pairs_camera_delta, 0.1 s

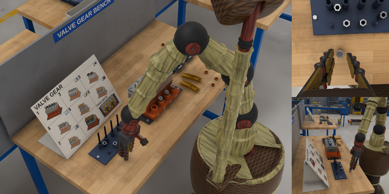R -83 243 1690, -9 63 77, 59 -59 55, 33. Base. Camera 1451, -2 -69 -72

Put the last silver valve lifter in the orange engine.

position x=+0 y=+6 z=+7 rotation rx=+0.0 ry=-0.1 rz=+0.0 | base forward=+0 left=+0 turn_left=+0.0
